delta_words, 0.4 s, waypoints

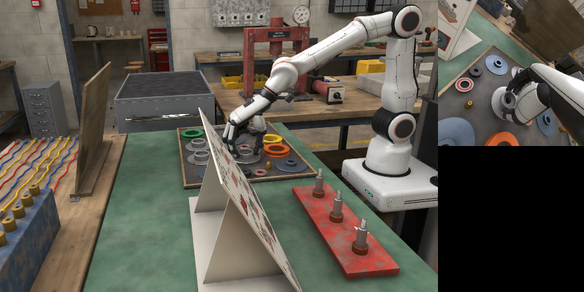R 82 460 1092, 1 100 0, -99 1 -11, 47, tips 21 32 176, 33 100 178, 8 100 178, -14 58 82, -30 58 74. Base. Camera 501, -1 37 93, 100 3 0

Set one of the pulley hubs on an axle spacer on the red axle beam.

R right 14 up 56 near 41 tipleft 1 close 14t503529493i498485497m500485495r500502497l500501498 B500500500
